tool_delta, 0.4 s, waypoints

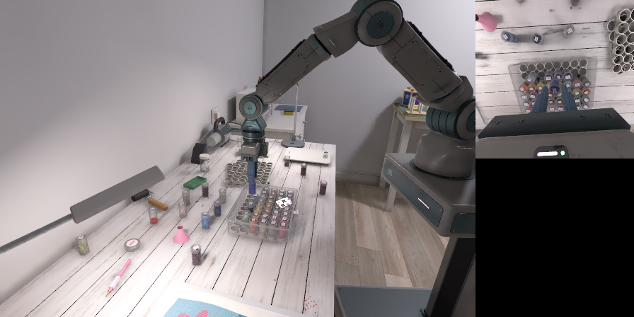R 46 386 806, 0 100 0, 28 0 96, 26. Base. Camera 1276, 0 37 93, 100 0 0

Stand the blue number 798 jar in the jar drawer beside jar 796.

R500566514500500500496 B500500500
